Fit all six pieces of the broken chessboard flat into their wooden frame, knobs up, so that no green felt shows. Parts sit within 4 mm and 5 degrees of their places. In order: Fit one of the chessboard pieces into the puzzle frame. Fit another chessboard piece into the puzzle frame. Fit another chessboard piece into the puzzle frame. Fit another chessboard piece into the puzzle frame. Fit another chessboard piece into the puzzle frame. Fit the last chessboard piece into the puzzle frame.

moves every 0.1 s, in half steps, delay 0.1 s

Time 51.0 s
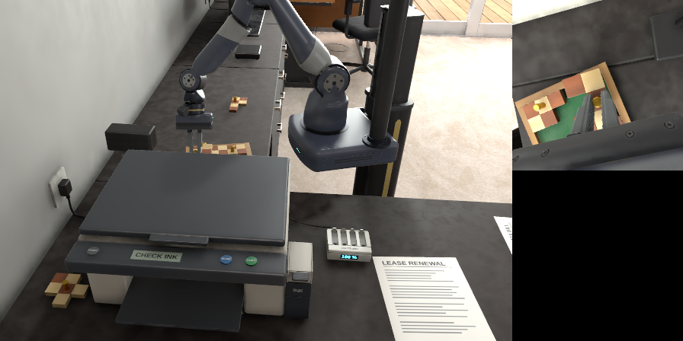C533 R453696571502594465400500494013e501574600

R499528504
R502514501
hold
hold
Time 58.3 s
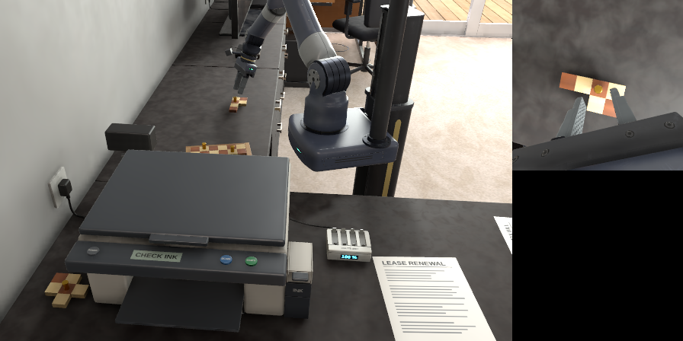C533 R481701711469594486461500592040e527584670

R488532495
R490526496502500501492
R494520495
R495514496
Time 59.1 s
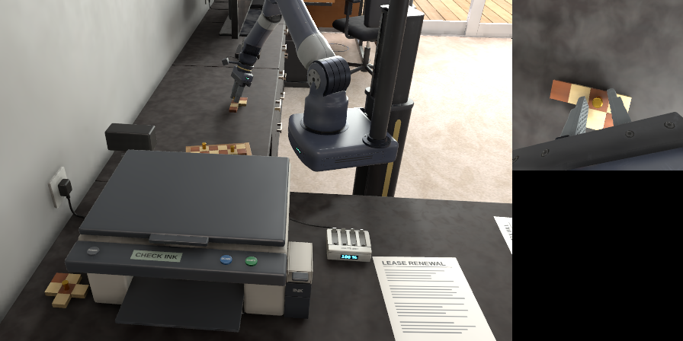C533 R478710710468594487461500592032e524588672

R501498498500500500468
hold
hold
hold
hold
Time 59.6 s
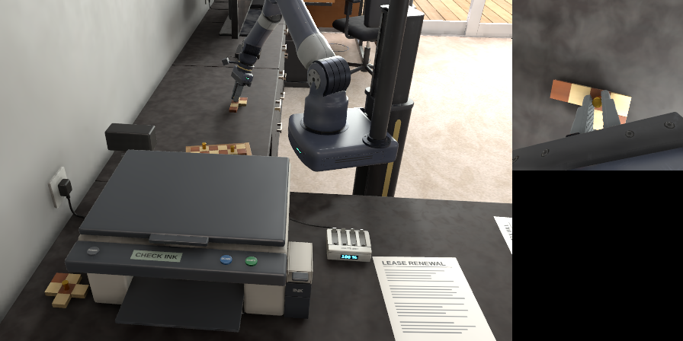C533 R479709709468594487461500592014e524588672

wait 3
R500484500
R500466497500502500500
R496442486500506500500
R488426471500510500500
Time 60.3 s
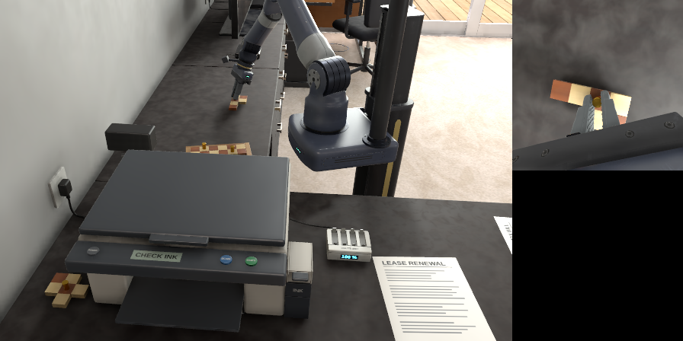C533 R478705709468594487462500593013e526584668

R477422444500520500500
R467430416500530500500
R460450399500536500500
R458468392500538500500
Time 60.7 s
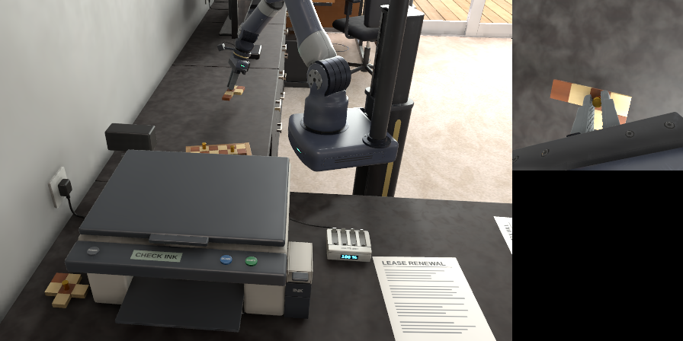C533 R473689695466594494480499598013e527570651

R458482392500536500500
R460490394500534500500
R466496402500532500500
R475498412500530500500
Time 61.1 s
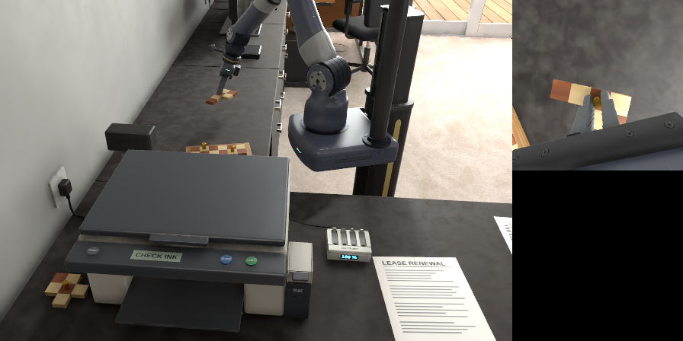C533 R464686671466594503507499600013e524563636

R484500420499526502500
R491498428499524502500
R497498434498522499500
R500498436498520499500
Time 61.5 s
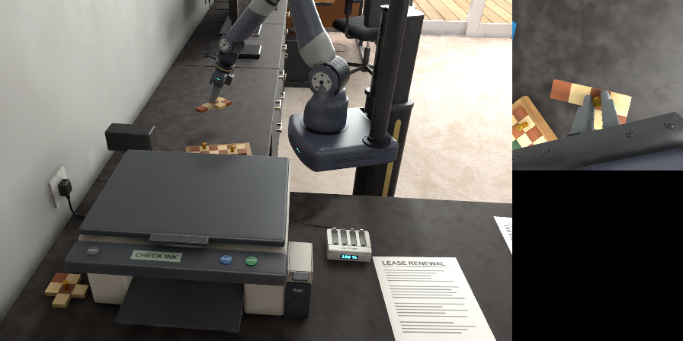C533 R460686654467594510527499596013e523561626

R503500442500520500500
R507500446500520500500
R510498445499518502500
R513498445499518502500
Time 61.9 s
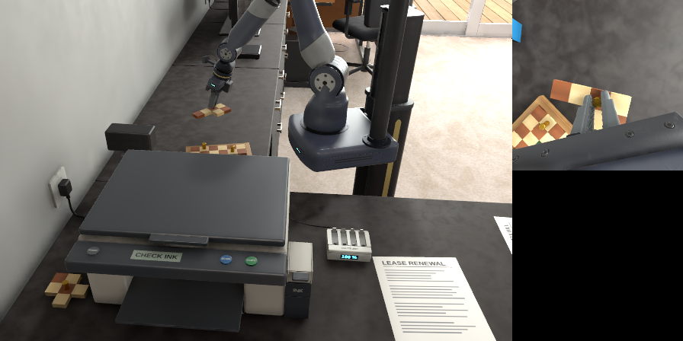C533 R462686641469594514540499591013e524560619

R516498448500518500500
R520498446500518500500
R524500442500520500500
R525500440500522500500
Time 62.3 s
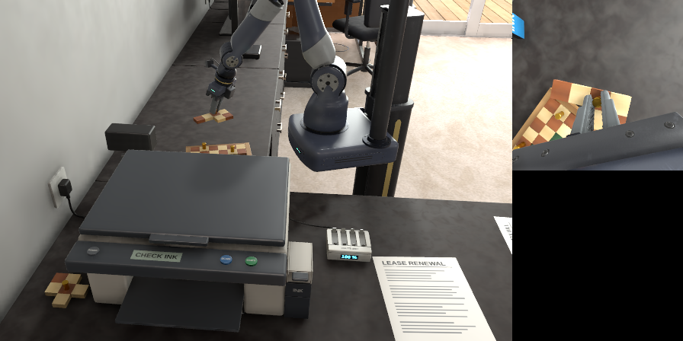C533 R466686627471594519554499584013e526558612

R528502434499524502500
R532504430499526502500
R535508422500528500500
R538512416500528500500
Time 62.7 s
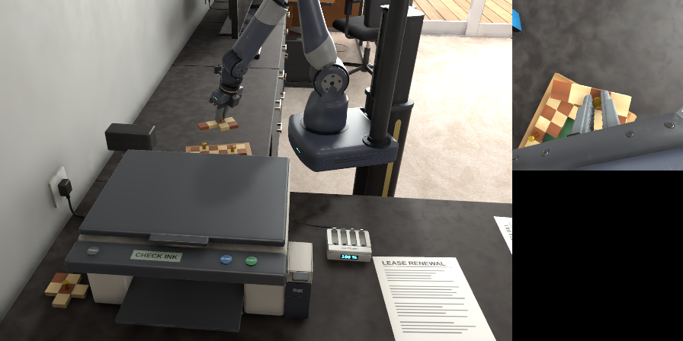C533 R472686613474594524567500574013e528558603

R539522415498528499500
R539534418497526500500
R528546437497518500500
R518554460498508499500
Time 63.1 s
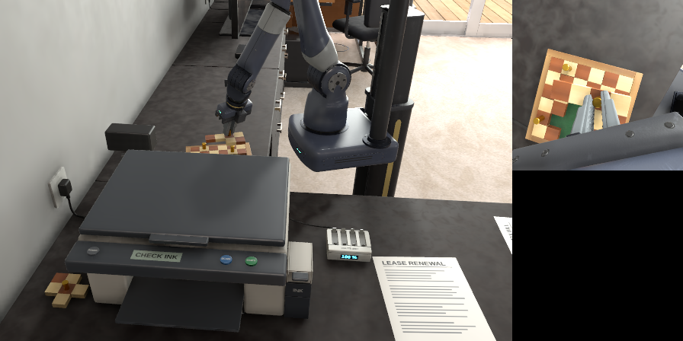C533 R481692595479594528580500560013e523561591

R509546484
R504530495
R502514501
R502504501
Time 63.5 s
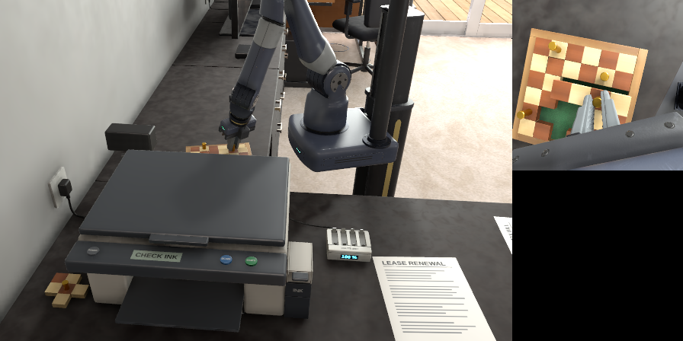C533 R482701591481594528581499558013e516566587

hold
hold
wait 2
R499498504
hold
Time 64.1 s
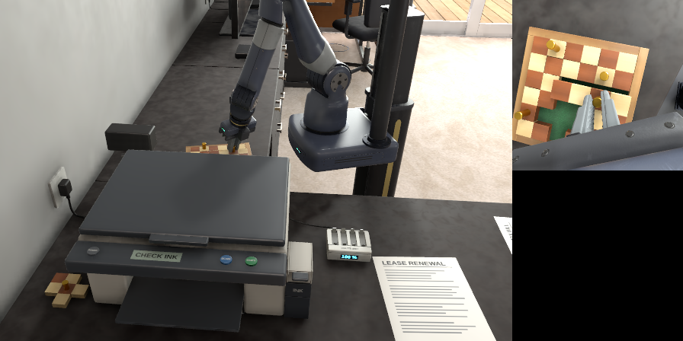C533 R482701592481594528581500558013e516566587

hold
hold
R500502506499500502500
R499506510496500502500
R501508508496500502500
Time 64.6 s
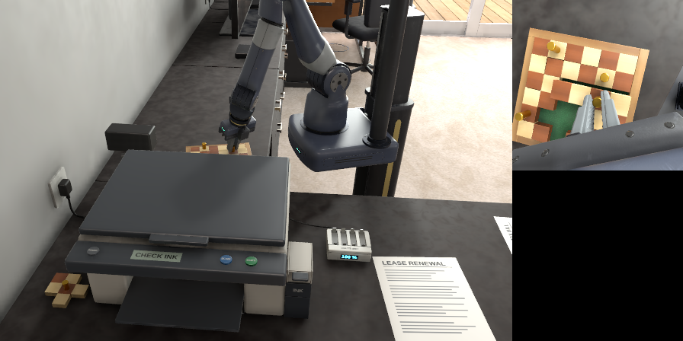C533 R482702592480594527581501558013e516566588

R502508504
R502508501
R500508500
R500510500
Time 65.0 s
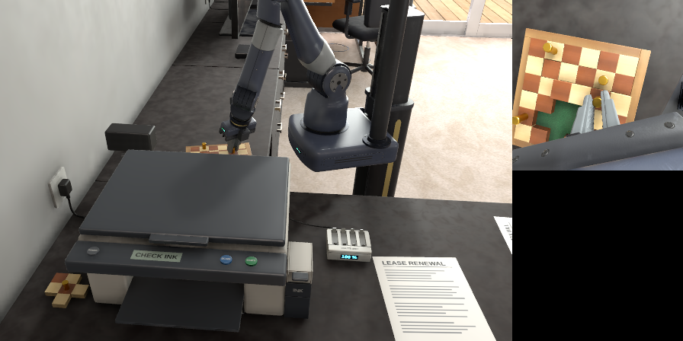C533 R482704593479594526581502558013e514567587

R502510501
R502506501
hold
hold
